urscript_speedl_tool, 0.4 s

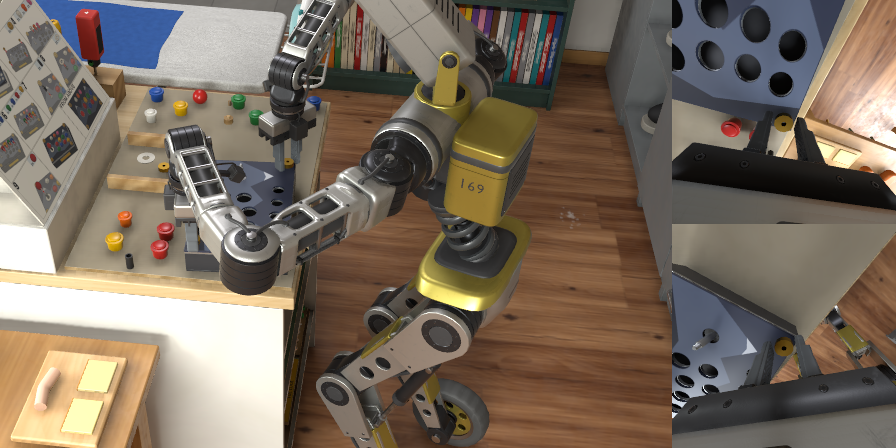R -57 1129 1518, 0 100 0, 75 0 66, 31. L -220 1129 1273, 0 100 0, 6 0 -100, 31. Base. Camera 2071, 2 65 76, 100 -4 0

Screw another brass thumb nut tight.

speedl(in_tool([0.001, -0.001, 0.001, -0.01, 0.00, -2.11]), a=5) # right
rq_move(184) # right
speedl(in_tool([0.000, 0.000, -0.001, 0.01, 0.01, -2.10]), a=5) # left
rq_move(183) # left
set_base([0.000, 0.000, 0.000])
